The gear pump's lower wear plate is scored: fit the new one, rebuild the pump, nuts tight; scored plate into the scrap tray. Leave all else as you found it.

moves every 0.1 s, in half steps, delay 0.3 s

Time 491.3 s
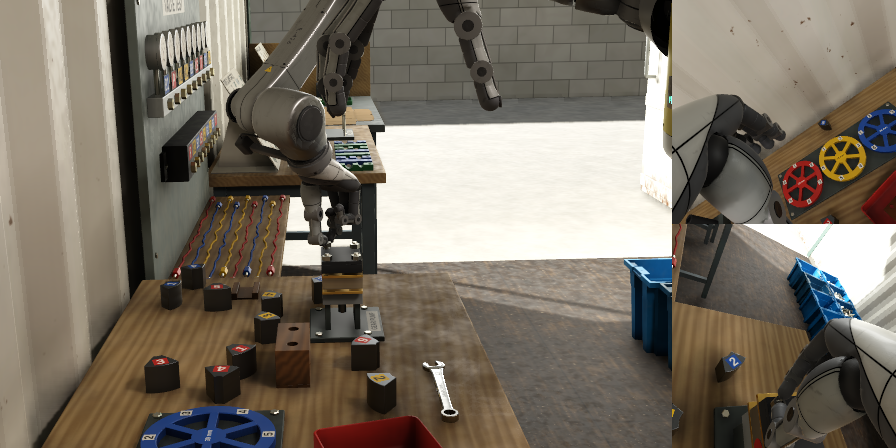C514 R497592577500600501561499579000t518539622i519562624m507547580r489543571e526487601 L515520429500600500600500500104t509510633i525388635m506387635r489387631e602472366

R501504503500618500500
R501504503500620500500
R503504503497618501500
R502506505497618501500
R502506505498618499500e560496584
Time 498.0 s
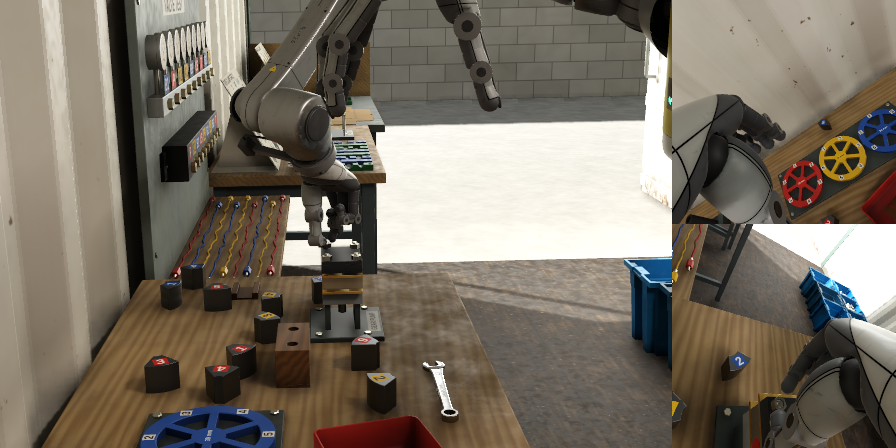C514 R497593577500600500538500592009t517533622i518570624m506547580r489544571e526484601 L515520429500600500600500500104t509510633i525388635m506387635r489387631e602473366

R502500501502506501500t500504500i500495500
R504500502500506500500t501505500
R504498502500508500500i501494499
R503500503500510500500t501505500i501494499
R503502503500518500500t501504500
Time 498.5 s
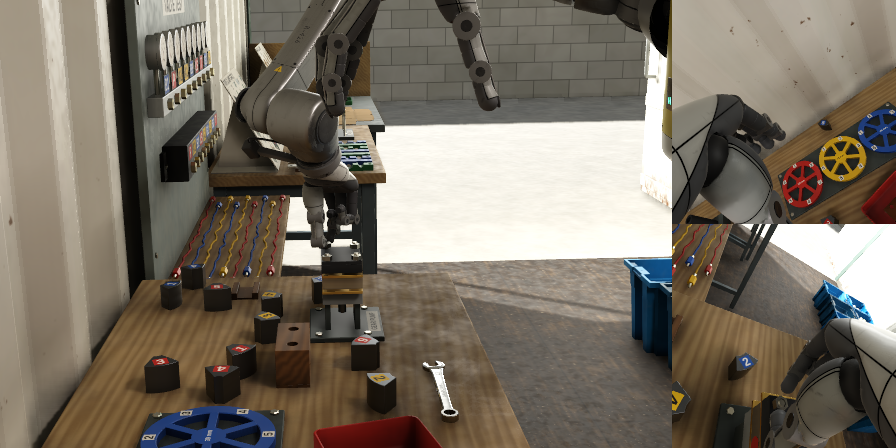C514 R497593577500600501538499592008t517533622i518568624m506547580r489544571e526485600 L515520429500600500600500500104t509510633i525388635m506387635r489387631e602473366

R501502503499542502500t501504500i499500500
R502502501499568502500t500503499i500498499
R501502503500592500500t500504498i500495498m500500498r500500498
R501502503498608499500t500504498i501494498m500500497r500500497
R501502503497616501500m500500496r500500497
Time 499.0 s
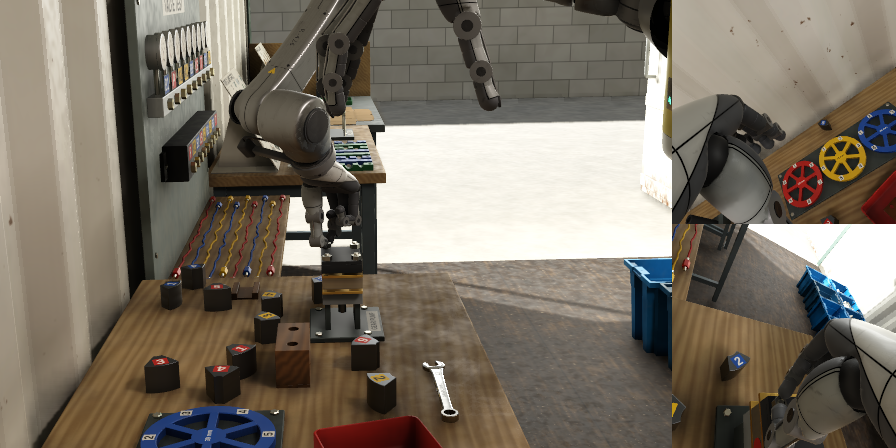C514 R497593577499600501559500580000t518539622i519563624m506547580r489544571e526489602 L515520429500600500600500500104t509510633i525388635m506387635r489387631e602473366

R501502503497616501500m500500497r500501497
R501504503498616499500t500505499e526530561
R500504504500616500500
R500504504500618500500
R500504504497618501500
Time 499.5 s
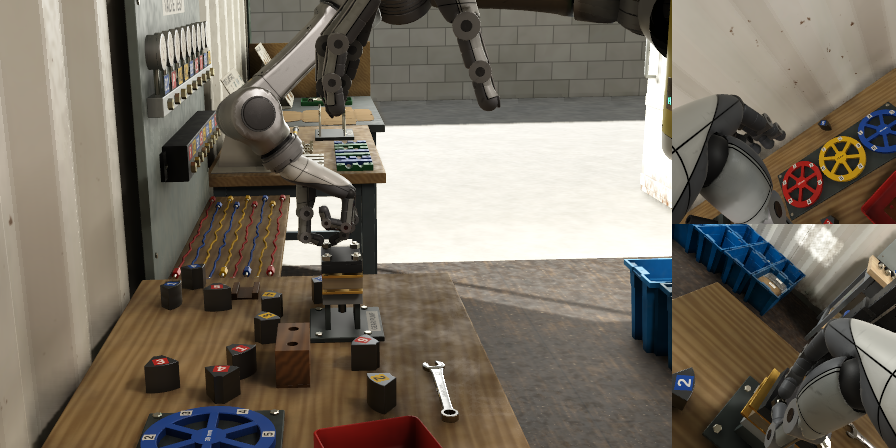C514 R497593577500600501600500495000t518539622i519562623m507547576r489544567e530498615 L515520429500600500600500500104t509510633i525388635m506387635r489387631e602473366

R502504505497618501500e562496588
R502504505497618501500
R503504503499618502500
R503504503499616502500
R503504503497618501500
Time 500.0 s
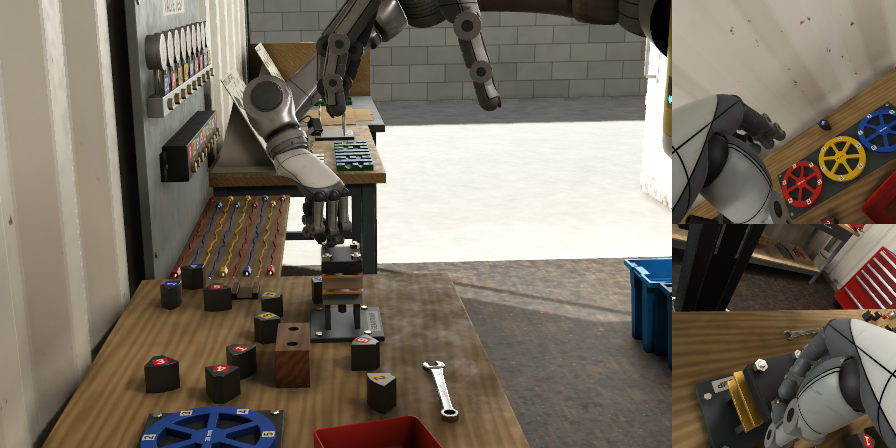C514 R496593577501600501554500416000t518539622i519562623m507547575r489545566e541498633 L515520429500600500600500500104t509510633i525388635m506387635r489387631e602472366

R503504503497618501500
R504504500499618502500
R503502497498616504500e478436465
R503502499498616504500e475470467
R504504502502618501500e480520487
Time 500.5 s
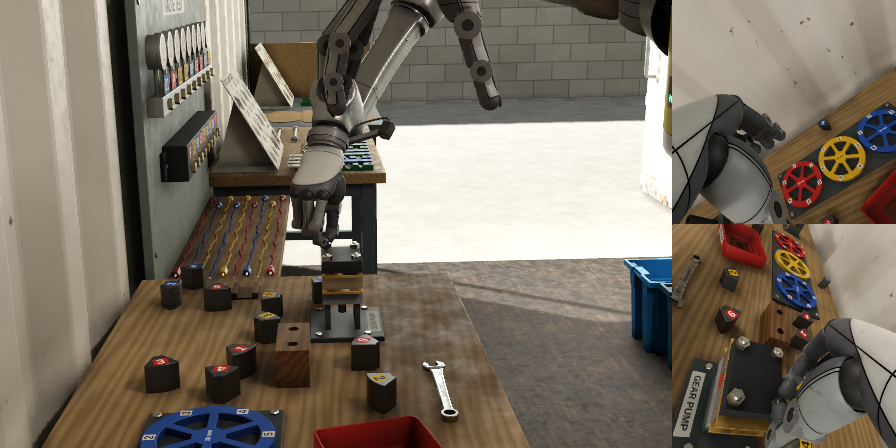C514 R496593578502600500444501417000t518539622i519562623m507547575r489545566e555486645 L515520429500600500600500500104t509510633i525388635m506387635r489387631e602472366

R506504502503618499500i500498499m500500499e481570498
R507506503503616499500t501508498e466578483
R506504501503616499500t500507498
R504502500503614499500t500506499
R505502498503604499500t500506499e439522430
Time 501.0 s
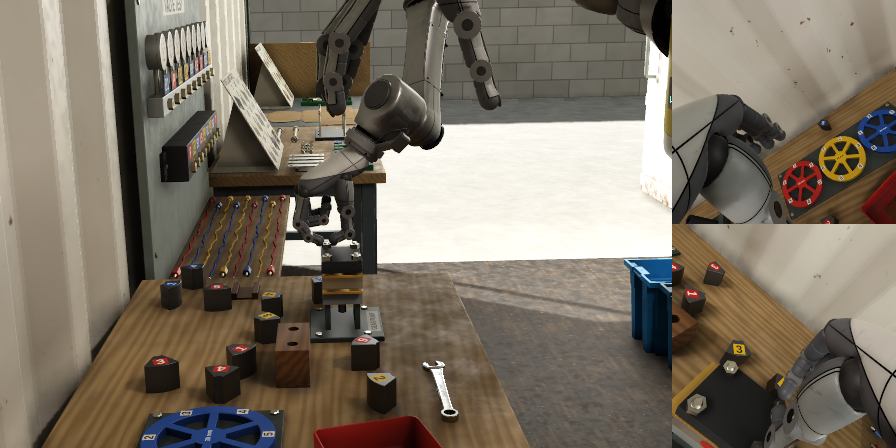C514 R496593578500600498400500508000t518538622i519561623m507547575r489545566e550491641 L515520429500600500600500500104t509510633i525388635m506387635r489387631e602473366

R504500500504586500500
R503500499504550500500
R502502501502518501500
hold
hold
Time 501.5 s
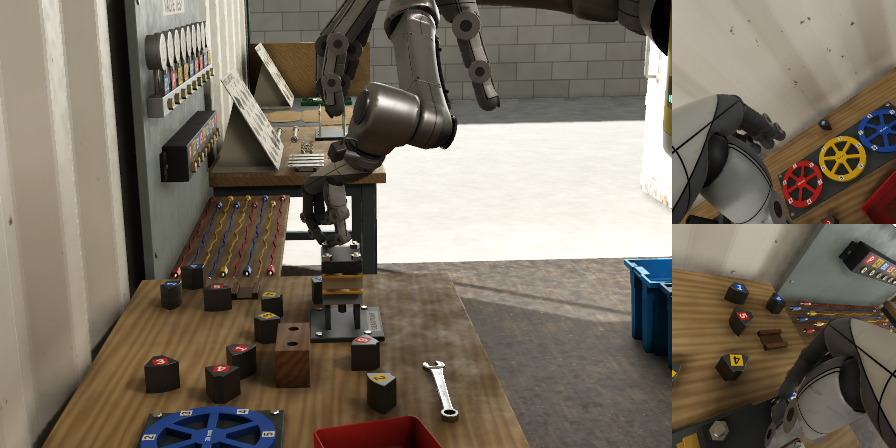C514 R497593578500600499440501580000t518539622i519562623m507547574r489545566e539496629 L515520429500600500600500500104t509510633i525388635m506387635r489387631e602472366

R502502501500504500500t500503499i501497499
Rt500501500i500499500
Rt500499500i500501500
R502500501500496500500
R502498501500490500500t500498500
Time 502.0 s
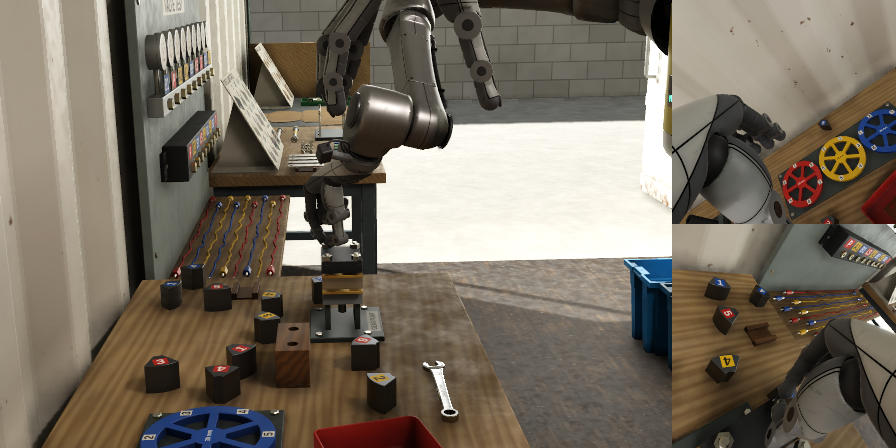C514 R497593578499600499448500585000t518539622i519562624m507547574r489545566e537497627 L515520429500600500600500500104t509510633i525388635m506387635r489387631e602472366

R502494501500482500500i500502500
R501492503500458500500t499497500i499504500
R501492503500432500500t499495500i499505500m500500502r500499502e533484540
R501494503500408500500i499504500r500499503e549480558
R501496503499390502500m500500502r500499504e564480569
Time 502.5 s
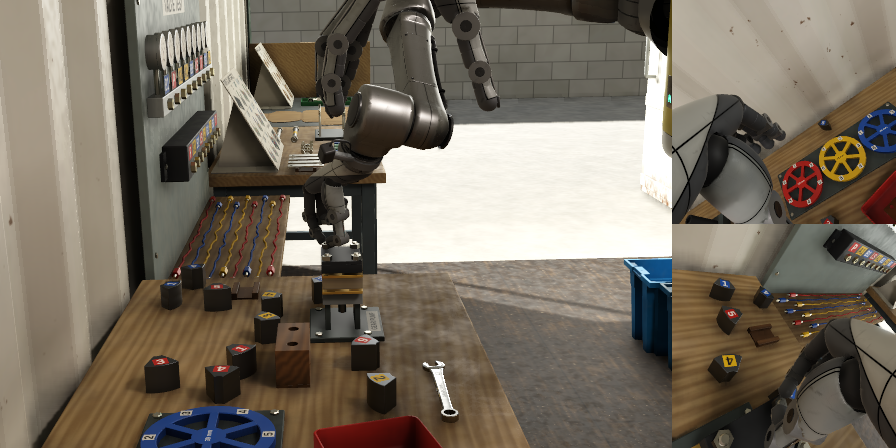C514 R497592578500600500439500579002t517537622i519564623m507547574r489545566e539496630 L515520429500600500600500500104t509510633i525388635m506387635r489387631e602472366

R503498503497384501500m500500502
R503500503498382499500m500500502e563478555
R501500503498382499500m500500502r500500501
R499498502497382501500m500500502
R502496501496382500500m500500502
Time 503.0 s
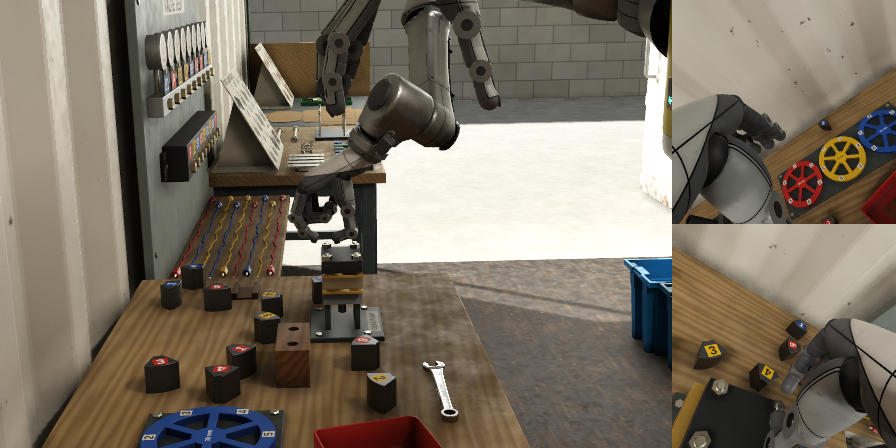C514 R496592578500600500401500512009t517533622i518569623m507547577r489543570e551492643 L515520429500600500600500500104t509510633i525388635m506387635r489387631e602473366

R500496500496382500500
R500496500498382499500e452482454
R499496497498382499500e448510454
R504498502501382498500e446544457
R504500502501382498500
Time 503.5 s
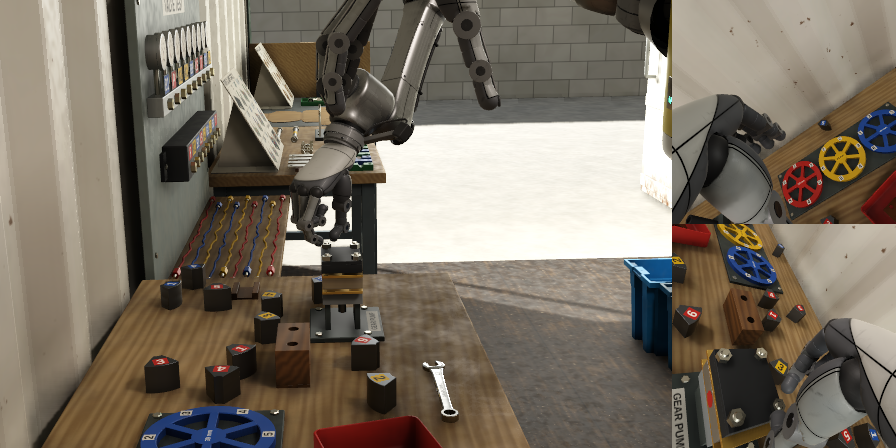C514 R496592577500600500450500413009t517533622i518569624m507547580r489543571e553483643 L515520429500600500600500500104t509510633i525388635m506387635r489387631e602473366

R503500503502382496500e438550436
R503498499502382496500
R503498499502384496500
R502496496501382498500
R502498496503382499500e448502404
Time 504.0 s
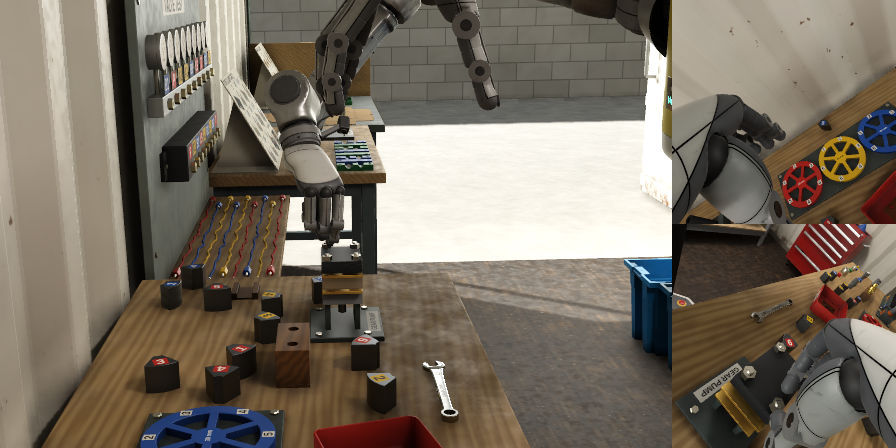C514 R496592578500600500552500414009t517533622i518569624m507547580r489543571e539493630 L515520429500600500600500500104t509510633i525388635m506387635r489387631e602473366

R503498499502382501500
R504496500503382499500e468496428
R504498500503382499500
R502500501502382501500
R502502501502386501500
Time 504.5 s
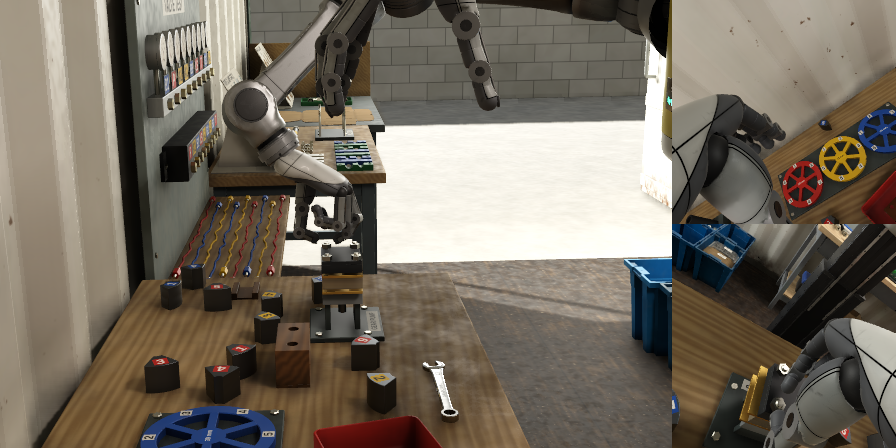C514 R496592577499600499600500493009t517533622i518569624m507547580r489543571e529493613 L515520429500600500600500500104t509510633i525388635m506387635r489387631e602473366

R504504502502396501500
R504504502502414501500
R502502501502450501500
R502498501502482501500
hold
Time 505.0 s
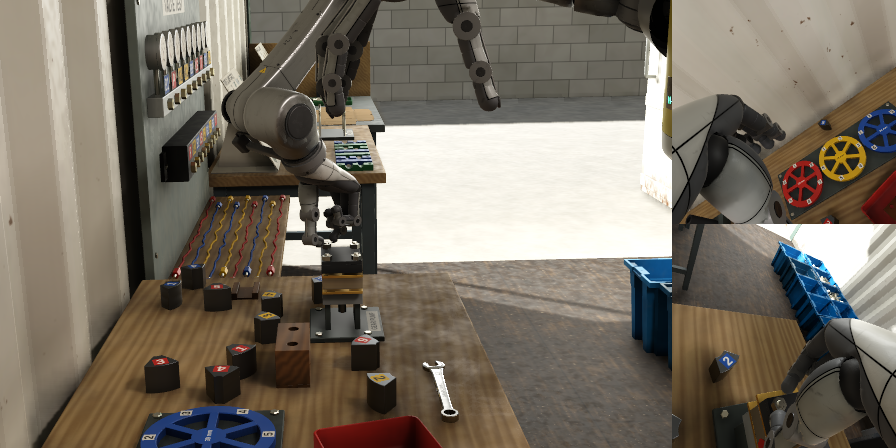C514 R497593577500600500552501586009t517533622i518569624m507547580r489543571e526485601 L515520429500600500600500500104t509510633i525388635m506387635r489387631e602472366

hold
R502500501500504500500t500502500i500499500
R504500502499506497500t501505500i501495500
R503500503499506497500
R503500503500508500500t501505500i501495500
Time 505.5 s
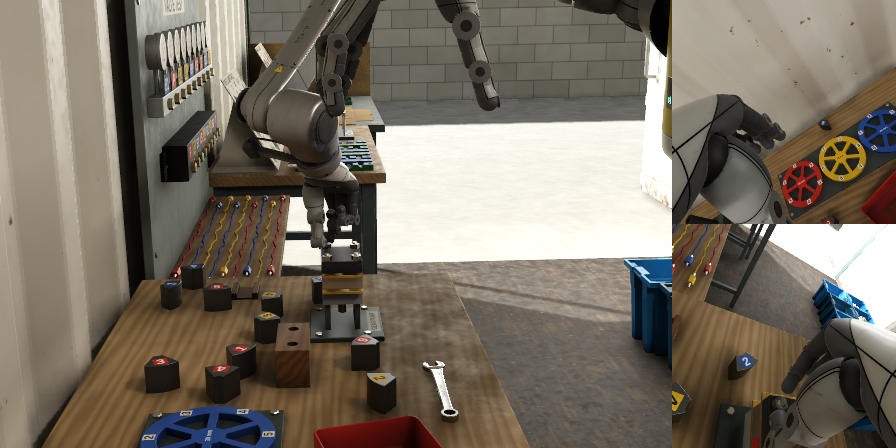C514 R497593577499600500539500592009t517533622i518569624m507547580r489543571e526484600 L515520429500600500600500500104t509510633i525388635m506387635r489387631e602472366

R501500503500510500500t501505500i500495500
R502500501500516500500t501505500i500495500
R502500501500540500500t500502499i500498499e496520498
R502502501499568502500t500505498i501496497m500500498r500500498
R501504503499594502500t500505498m500500497r500500497
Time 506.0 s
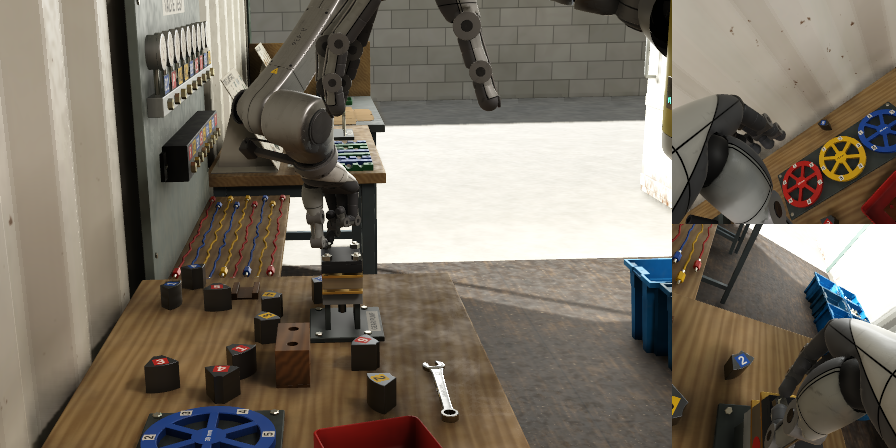C514 R497593577501600500546499589000t518539623i519563624m507547580r489543571e526486601 L515520429500600500600500500104t509510633i525388635m506387635r489387631e602472366

R501502503500610500500t500506499i501494498m500500497r500500497
R501502503498614499500m500500497r500501497
R503504503497616501500t500505498e519536556
R503504503497616501500t500505498
R503504503498616499500
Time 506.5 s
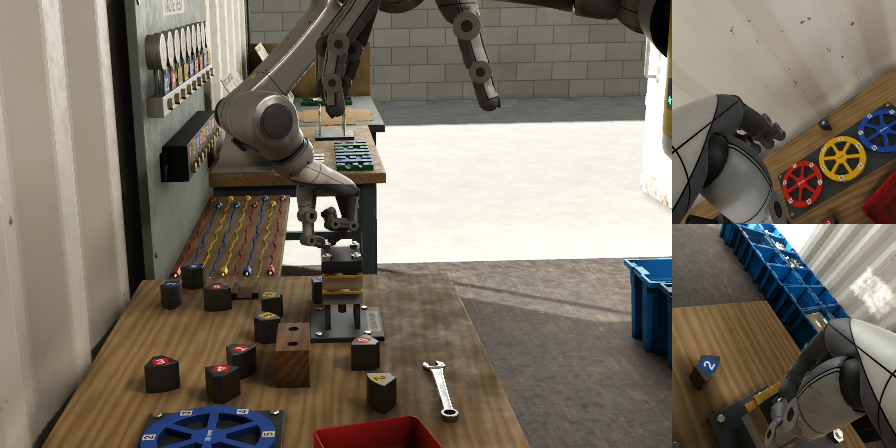C514 R497593577500600501594499534000t518540622i519563623m507547577r489543568e527495608 L515520429500600500600500500104t509510633i525388635m506387635r489387631e602473366

R501504503498616499500
R501504503499618502500e551502583
R502504505499618502500
R502502505497618501500
R503504503497618501500
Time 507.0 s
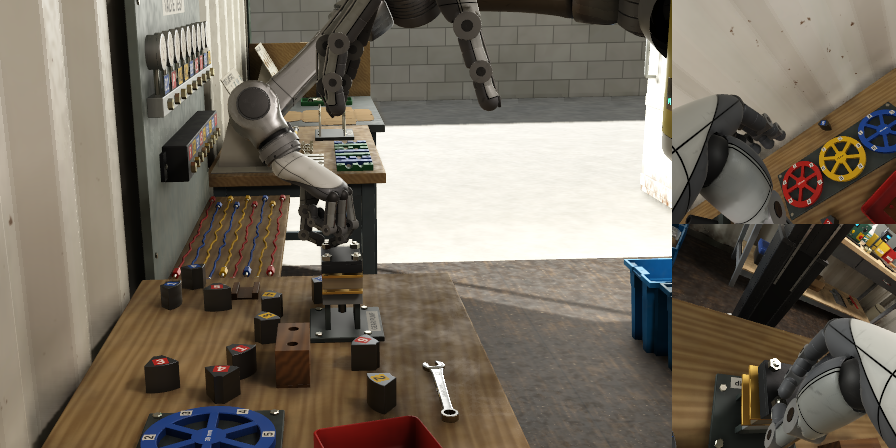C514 R496593577501600501583500444000t518539622i519562623m507547575r489544567e535498624 L515520429500600500600500500104t509510633i525388635m506387635r489387631e602473366

R503504503497616501500
R503502503499616502500
R504502502499616502500
R504502502499616502500
R503502499497618503500e485450474
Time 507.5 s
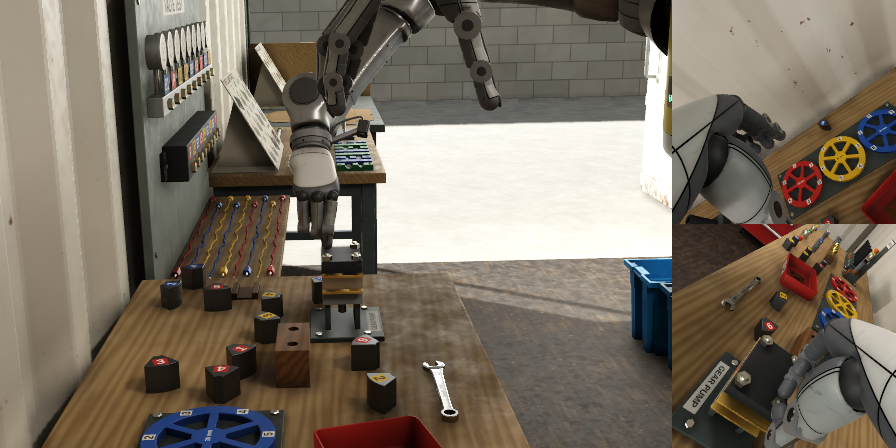C514 R496593578501600501482501402000t518539622i519562624m507547575r489544567e554492645 L515520429500600500600500500104t509510633i525388635m506387635r489387631e602472366

R501502498498618504500e484486482
R504504502502618501500t500508499i500497499e483534493
R506504502503616499500t501509498e477570492
R506506502503616499500t501509498
R506506501503616499500t501508498
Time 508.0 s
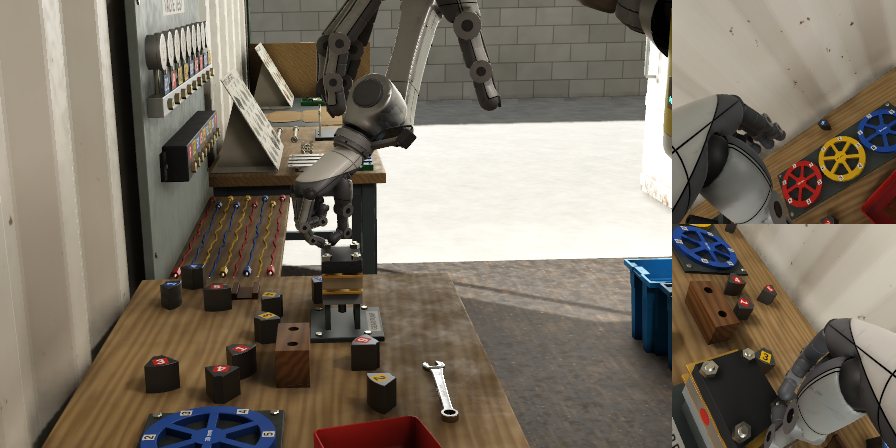C514 R496593578499600498410499457000t517537622i519560623m507547575r489544567e554483643 L515520429500600500600500500104t509510633i525388635m506387635r489387631e601473366

R504504500503614499500t501507498e431530427
R504502500503602499500
R503502499504584500500e451516437
R504502500503550499500
R504502502502520501500
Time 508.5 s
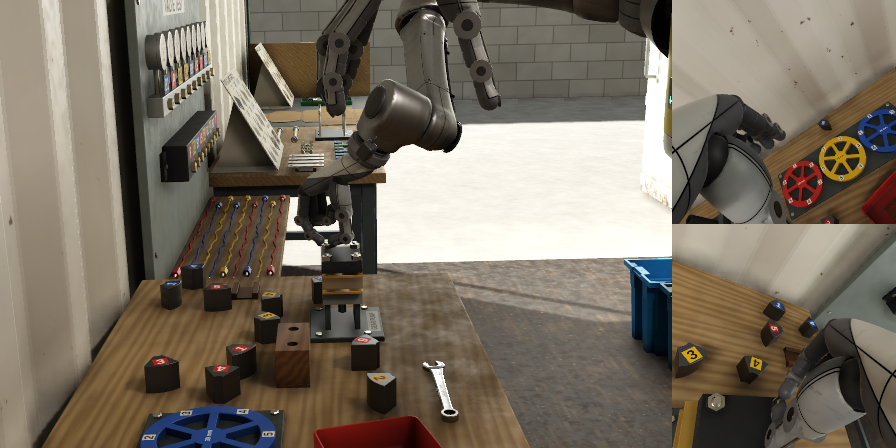C514 R497593578500600499417501556000t518539622i519562623m507547575r489544567e543495635 L515520429500600500600500500104t509510633i525388635m506387635r489387631e601473366

R504502502
Rt500506498i501495498m500501499r500500499
Rt500505498i501496498
R502502501500502500500t500502500i500499500m500499500r499500500
R502502501500504500500t500499500i500501500m500499501r500500501
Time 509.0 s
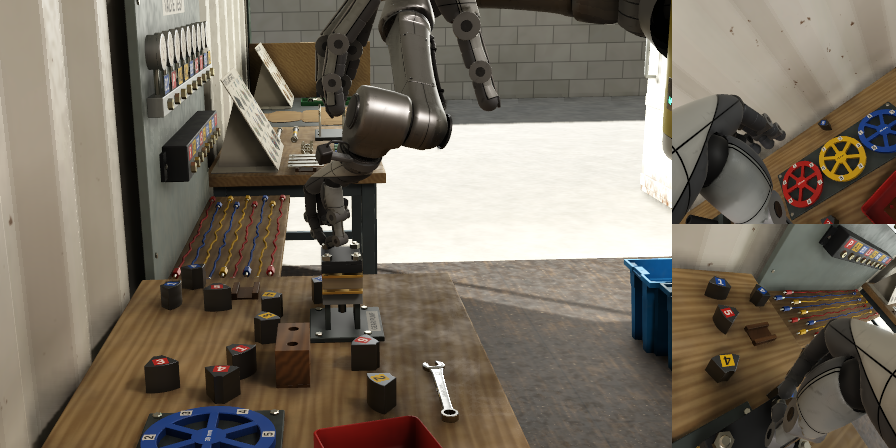C514 R497593578500600500446500584000t518539622i519562624m507547575r489544567e537497627 L515520429500600500600500500104t509510633i525388635m506387635r489387631e602473366

R502502501500502500500
R502502501500496500500t500498500i500501500
R501498503500490500500t500498500i500502500
R501494503500482500500t499496500i499504500
R501492503500458500500t499495500i499506500m500500502r500500501e517484522
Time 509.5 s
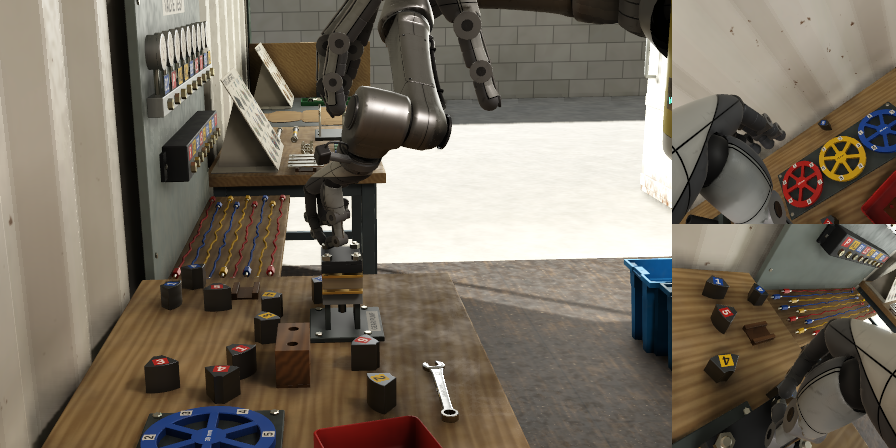C514 R497593578500600500448500585000t518539622i519563624m507546575r489544567e537497627 L515520429500600500600500500104t509510633i525388635m506387635r489387631e602473366

R504492502500432500500i499504500r500499503e532480542
R503494503498408499500m500500502r500499503e552484561
R501498503498392499500m500500502r500499503e563482571
R500498504497382501500m500500502
R501498503497382501500m500500502r500500501e564476558
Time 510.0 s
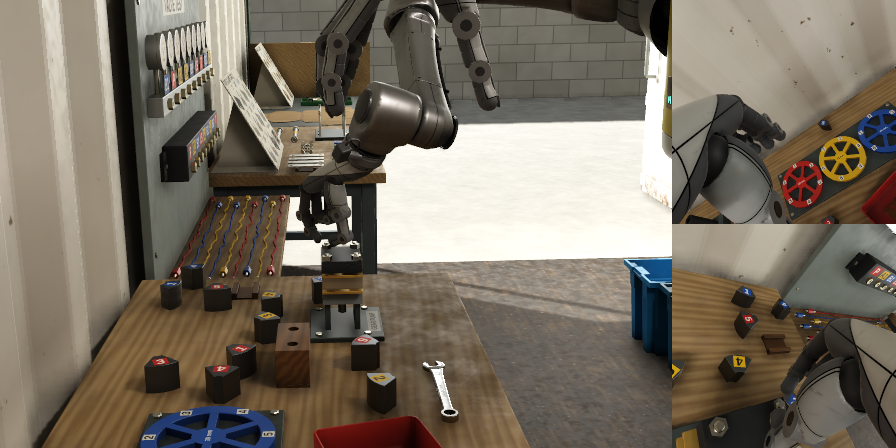C514 R497592578500600501419500559008t517533622i518569624m507546577r489544569e544493635 L515520429500600500600500500104t509510633i525388635m506387635r489387631e602473366

R503498503497380501500m500501502
R502496501497382501500
R502496501497382501500
R500498500498382499500
R498496499498382499500e452482454
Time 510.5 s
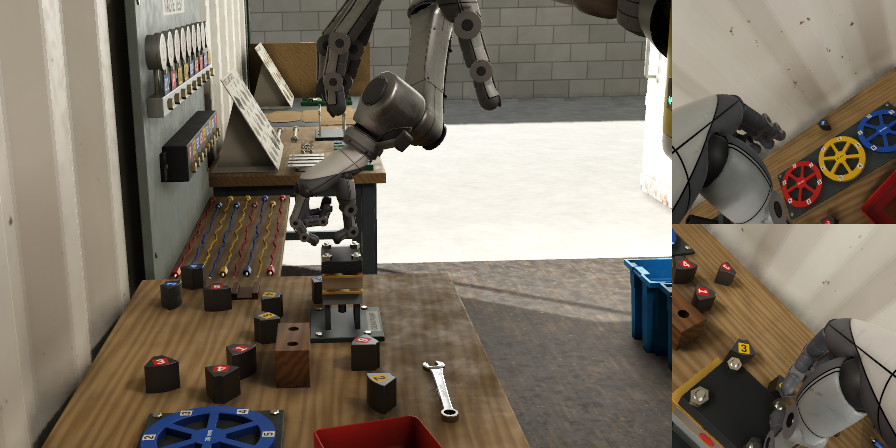C514 R497592578500600501409501459009t517533622i518569624m507547580r489543571e558487647 L515520429500600500600500500104t509510633i525388635m506387635r489387631e602473366

R499494497498382499500e449516456
R504498502499382497500e449546461
R505500504502382496500
R503500503502382496500
R501498498501382498500e434542421
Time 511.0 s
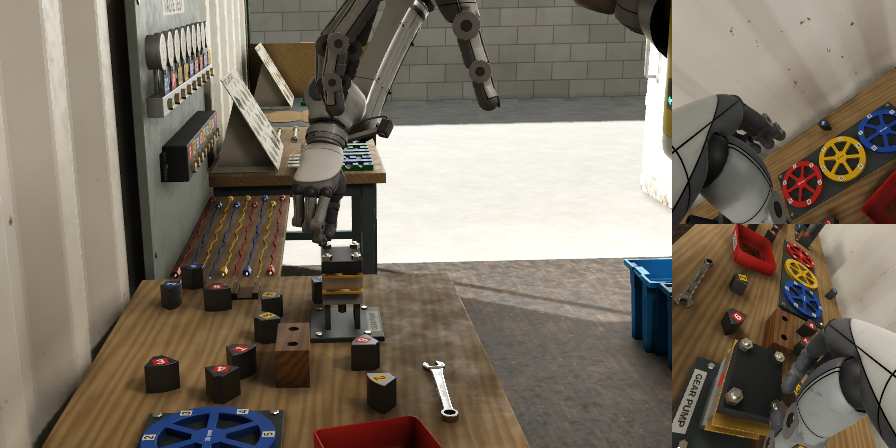C514 R496592577498600500492500400009t517533622i518569624m507547580r489543571e549487639 L515520429500600500600500500104t509510633i525388635m506387635r489387631e602473366

R502498496501384498500
R503498499503382499500
R502496496503382499500
R503496497503382499500
R503496499503382499500
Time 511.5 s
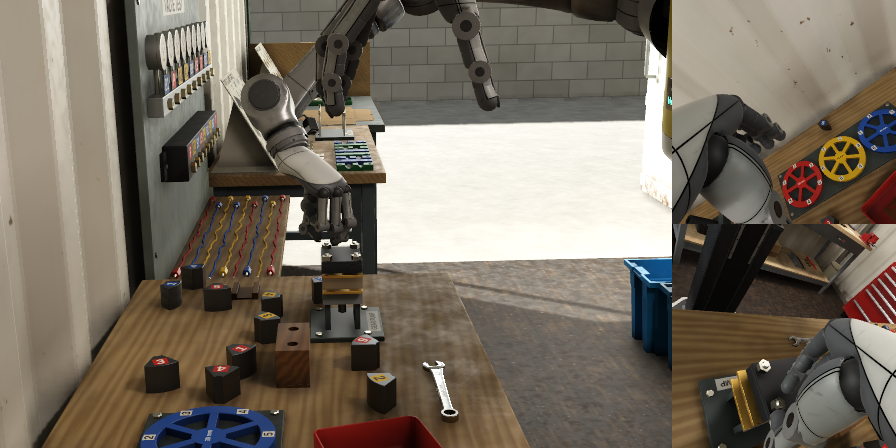C514 R497592578499600499583500444009t517533622i518569624m507547580r489543571e534494621 L515520429500600500600500500104t509510633i525388635m506387635r489387631e602473366

R504496500503382499500
R504500500503382499500e483478447
R504502502502384501500
R502504501502396501500
R502504501502414501500
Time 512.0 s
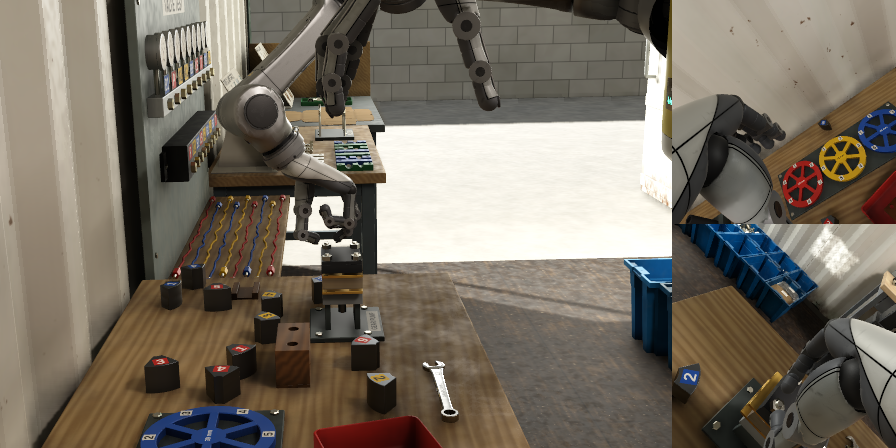C514 R497592577500600499589500545009t517533622i518569624m507547580r489543571e527490605 L515520429500600500600500500104t509510633i525388635m506387635r489387631e602473366

R502502501502448501500
hold
hold
R501498503500502500500t500502500i500498500
R502496501500504500500t501505500i501495500
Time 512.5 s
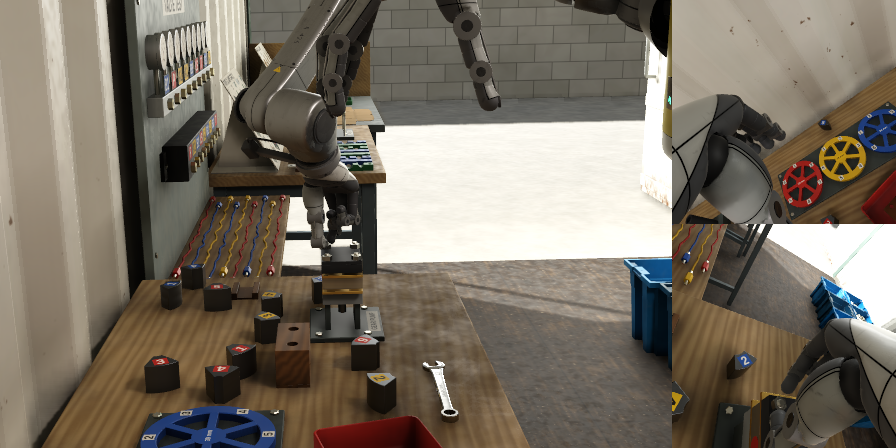C514 R497593577500600500537500593009t517533622i518569624m507547580r489543571e526484600 L515520429500600500600500500104t509510633i525388635m506387635r489387631e602473366

R504496502500504500500t501505500
R504498502500504500500t501505500i501495500
R503500503500504500500t501505500i500495500
R501500503500506500500t501505500i500495500
R501498503500508500500t500502500i500495500
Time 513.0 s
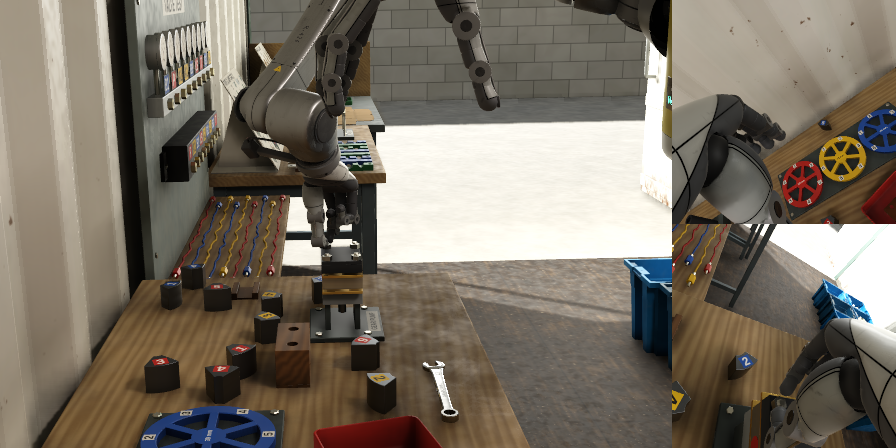C514 R497593577500600500538500592003t517537622i519565624m507547580r489543571e526484600 L515520429500600500600500500104t509510633i525388635m506387635r489387631e602473366

R502500501500514500500t501505498i501495498
R502500501500532500500t502513494i503487492m500500497r500501498
R502502501499554502500t502521490i504480487r500500497
R502502501499578502500t502523489i504478486m500500496r500500497
R501504503500596500500t503524489m500500497r500500497
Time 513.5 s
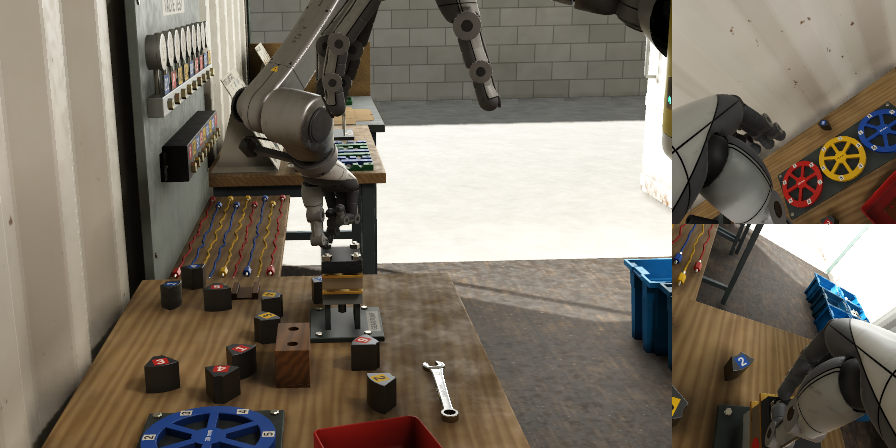C514 R497593577500600501547499588000t518540623i519562625m507547580r489543571e526486601 L515520429500600500600500500104t509510633i525388635m506387635r489387631e602473366

R501504503500610500500t503524489m500500497r500500497e507544534
R501504503499616502500t503524489m500500497r500500497
R501506503499618502500t503524489m500500497r500501497
R501506503497618501500t503523489m500500497r500501497
R500506504497620501500t503523489m500500497r500501497
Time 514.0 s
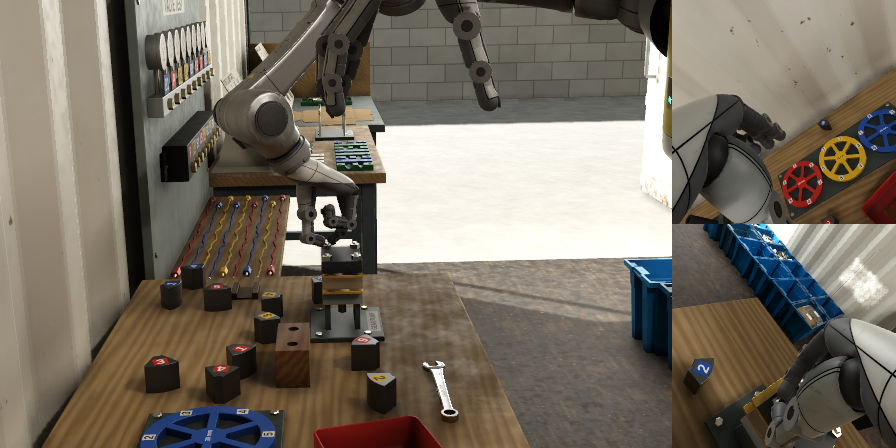C514 R497593577500600501596499526000t518540623i520562625m507547574r489544566e528495610 L515520429500600500600500500104t509510633i525388635m506387635r489387631e602472366

R500506504500620500500t503524489m500500497r500501497e550504582
R501506503500620500500t503524489m500501497
R503506503500620500500t503524489r500501499
R503506503497620501500t503524489
R503506503497620501500t503524488
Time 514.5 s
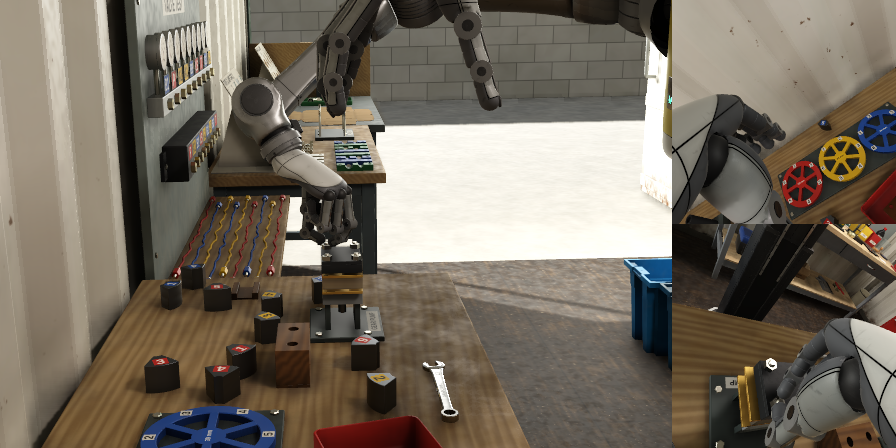C514 R496593577500600500576500436000t518540623i520562624m507547570r489545562e537498626 L515520429500600500600500500104t509510633i525388635m506387635r489387631e602473366

R503506503500620500500t503524488
R503508503500616500500t503524488
R503506503497594501500t503524488
R504506502497570501500t503524489
R502506501500558500500t503524489
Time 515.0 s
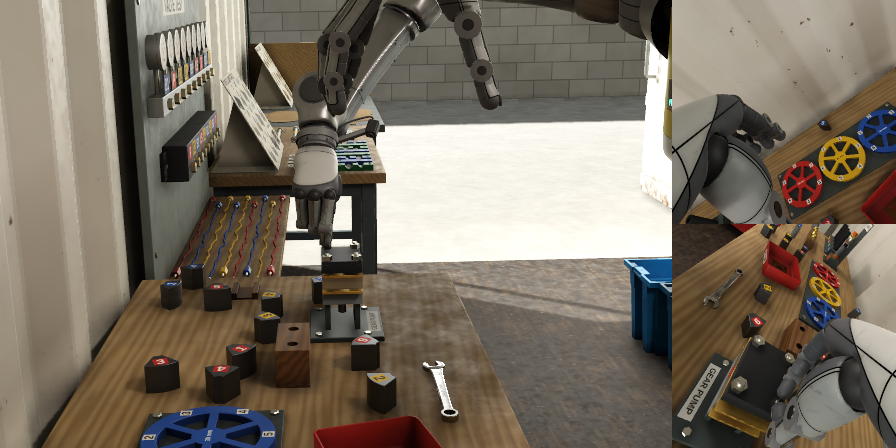C514 R496593578500600501479501402000t518540623i520562624m507548568r489546561e554493645 L516520429500600500600500500104t509510633i525388635m506387635r489387631e602473366

R502506501500556500500t503524489
R502506501500556500500t504524489e481480479
R502506501500556500500t504524489e483496484
R502506501500556500500t504524489e485510489
R504506502500556500500t504524489e489526495
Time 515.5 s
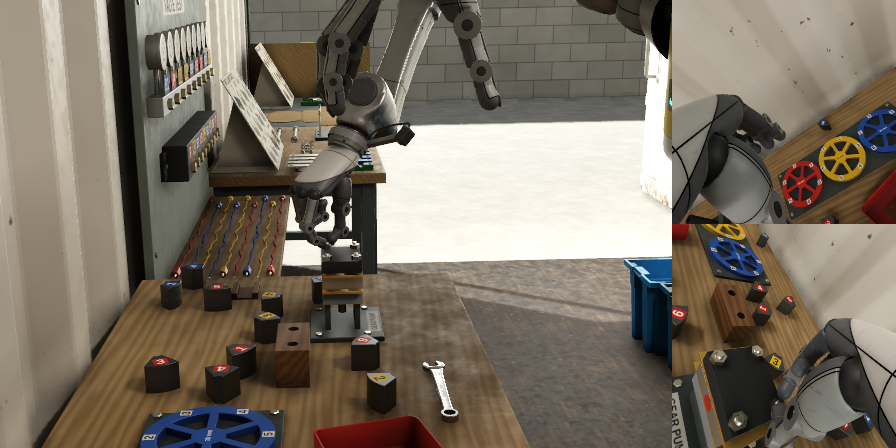C514 R496593578500600500422500437000t518539623i520561624m507548568r489546561e554482644 L515520429500600500600500500104t509510633i525388635m506387635r489387631e601473366

R504506502500556500500t504524489e491536501
R504506502500558500500t504524489e486542496
R504506500500558500500t504524488e485548496
R503506499501558498500t504524488
R503506499501556498500t504525488
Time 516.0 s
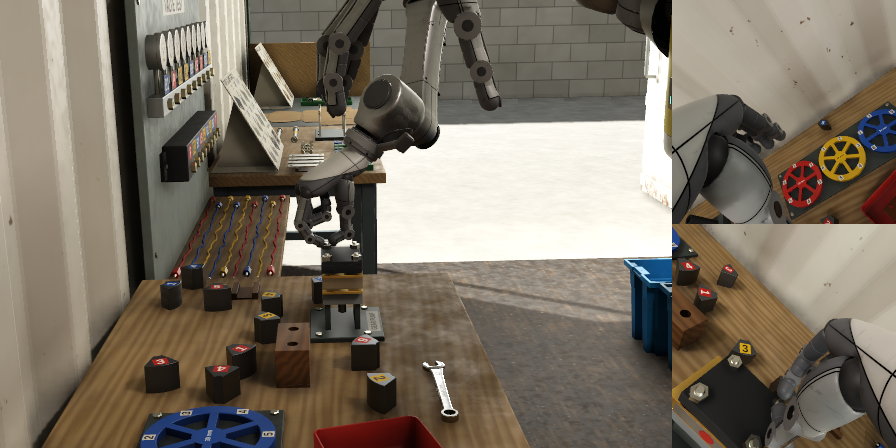C514 R497593578500600499401499483000t518539623i520561624m507548568r489546561e552484642 L515520429500600500600500500104t509510633i525388635m506387635r489387631e601473366

R503506497502556501500
R503506497502558501500
R502506494500554500500
R502506496500534500500
hold
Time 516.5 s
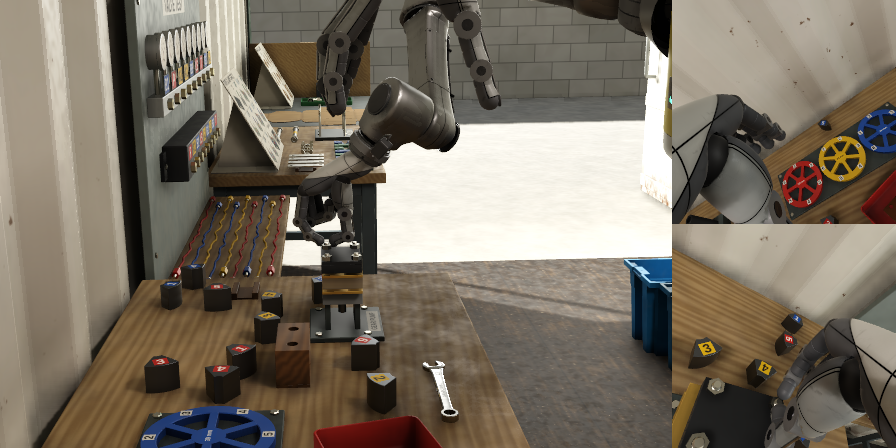C514 R497593579500600500407500538000t518538623i520561624m507548568r489546561e545492637 L515520429500600500600500500104t509510633i525388635m506387635r489387631e601473366

R500506496503502499500
hold
hold
R500500500500500500500
hold
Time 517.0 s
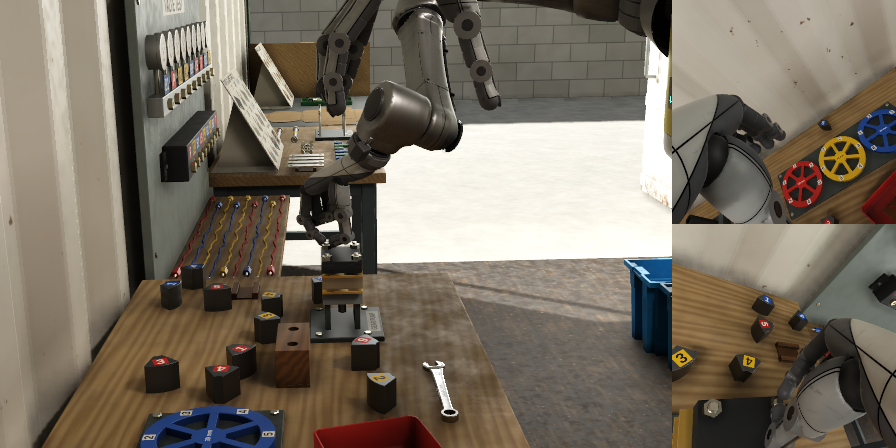C514 R497593579500600500417500556000t518539623i520560624m507548568r489546561e543494634 L515520429500600500600500500104t509510633i525388635m506387635r489387631e601473366

R500500500t505525488i504480488
hold
R502498501500500500500
hold
Rt505526487
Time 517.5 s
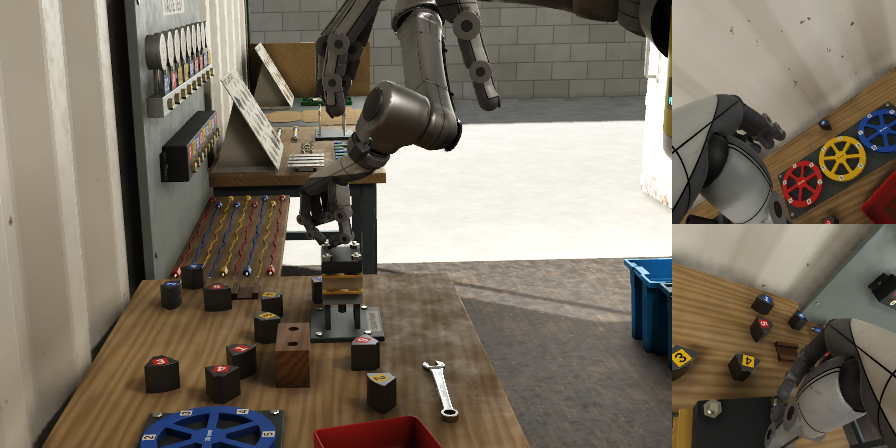C514 R497593579500600500417500556000t518539623i519560623m507548568r489546561e543493634 L515520429500600500600500500104t509510633i525388635m506387635r489387631e602473366

hold
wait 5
R501502498500498500500t502515494i502489494
R500506496500494500500t500501500i500499500
R500506496500492500500t500499500i500501500
R499504497500490500500
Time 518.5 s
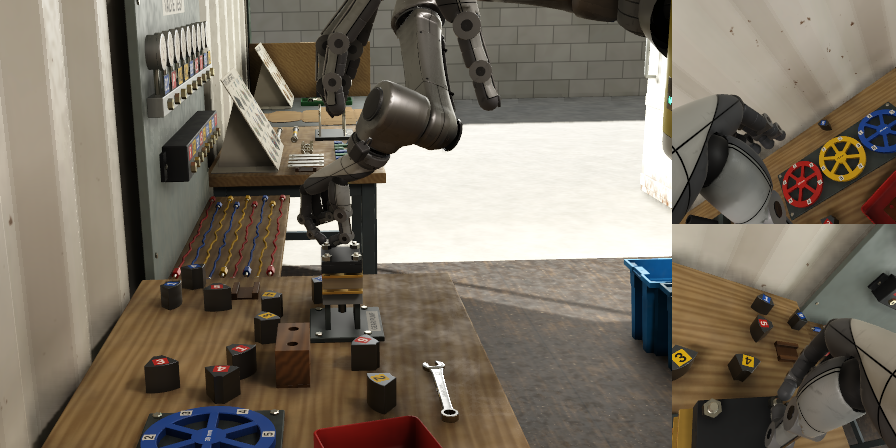C514 R497593579500600500417500556000t518539623i519560624m507548568r489546561e543493634 L515520429500600500600500500104t509510633i525388635m506387635r489387631e602473366

R499502497500488500500t500498500i500501500
R501498498500488500500i500502500
R504498502498492499500t499496500i499505500
Rt499494499i499507500m500499505r500498505
Rt499496499m500498508r500499506
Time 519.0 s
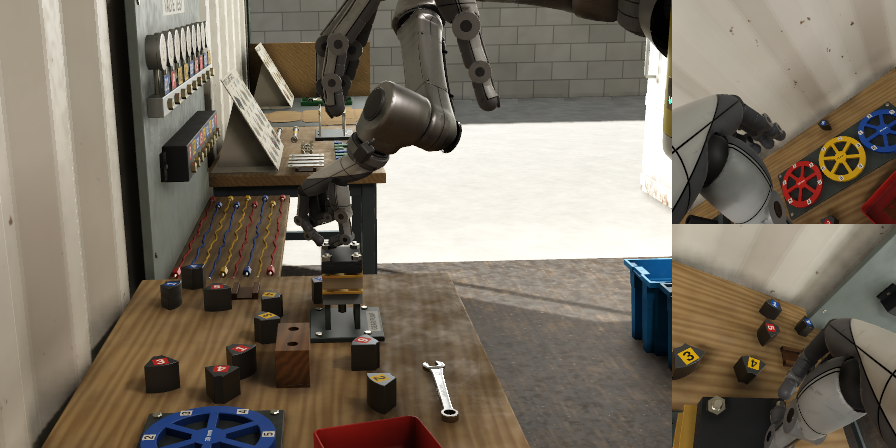C514 R496593578500600501413499549002t517537623i519562624m507548568r489546561e543493635 L515520429500600500600500500104t509510633i525388635m506387635r489387631e602473366

R502498501m500498508r500499506
Rm499500506r500499506
Rm499501504
Rt500501500m500500502
R502498501m500501502r500500501
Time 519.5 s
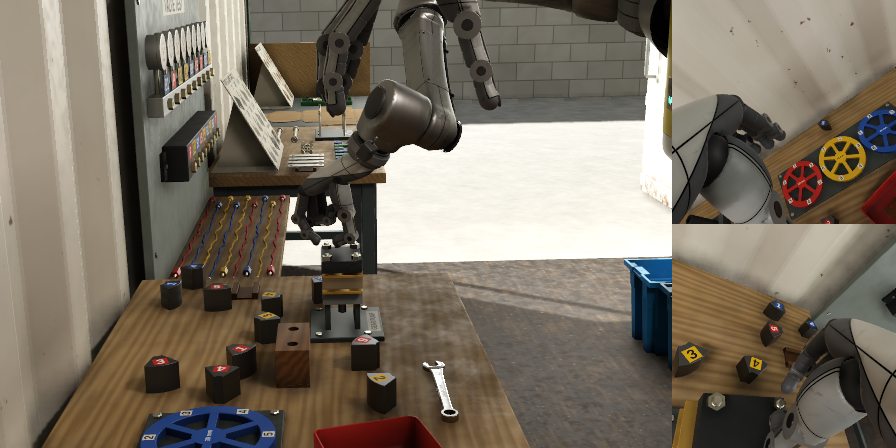C514 R497593578500600500412500547009t517532623i518569624m507546577r489544568e544493636 L515520429500600500600500500104t509510633i525388635m506387635r489387631e602473366

Rr500500501
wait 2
R502488494499484502500
R504478486499464502500
R503480468500432500500e522480520
R503490453500402500500e524480521
R501496446500388500500e521484518
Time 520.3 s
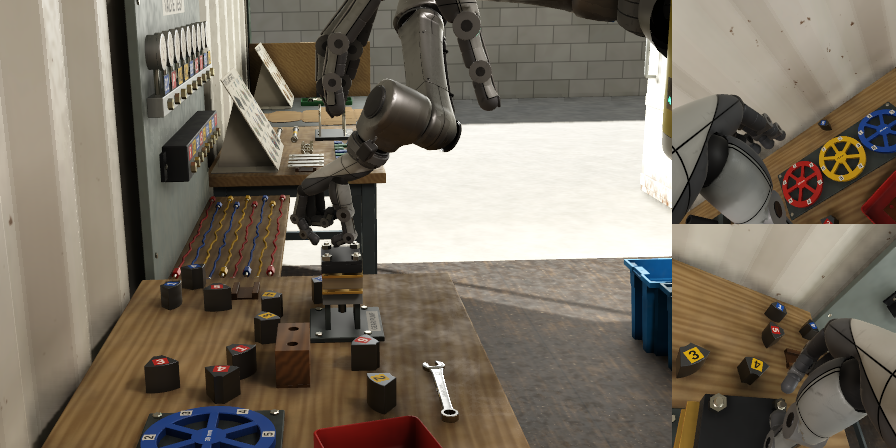C514 R497592577500600500410500544009t517533623i518569624m507547580r489543571e545493637 L515520429500600500600500500104t509510633i525388635m506387635r489387631e602473366

R502500449497394501500e511486509
R501510461497422501500
R502518479498452499500
R503516493498478499500
hold
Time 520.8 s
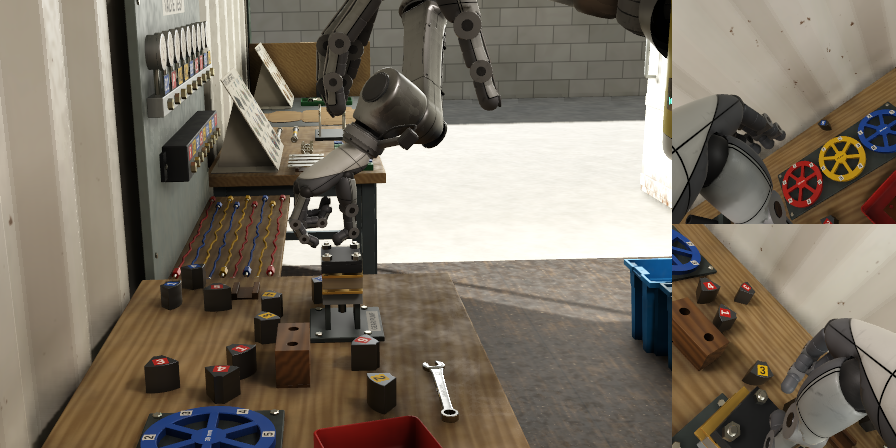C514 R496590565499600501409500458009t517533623i518569624m507547580r489543571e549488640 L515520429500600500600500500104t509510633i525388635m506387635r489387631e602472366

hold
hold
hold
hold
R501498498500502500500t501504500i501496500
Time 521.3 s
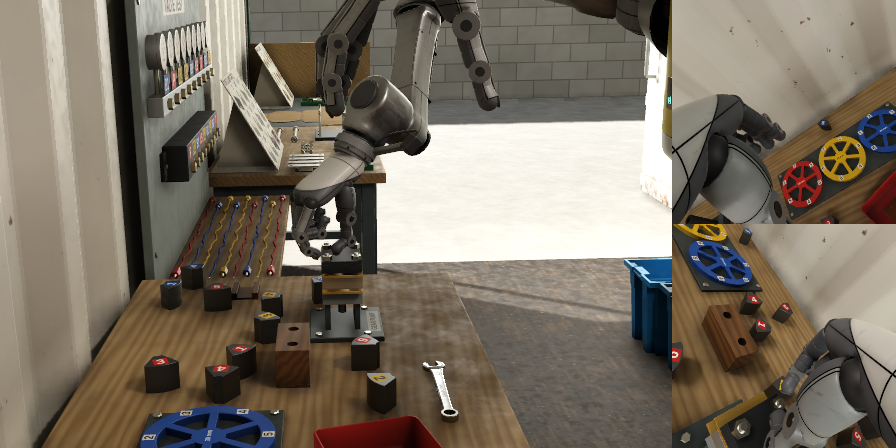C514 R497593563500600500416500446009t517533623i518569624m507547580r489543571e549489640 L515520429500600500600500500104t509510633i525388635m506387635r489387631e602472366

Rt501506500i501495500
R503498499500504500500i500495500
R502500501t501506500i500495500
R502500501500504500500t501506500i500495500
R502498501500506500500t500501500i500494500
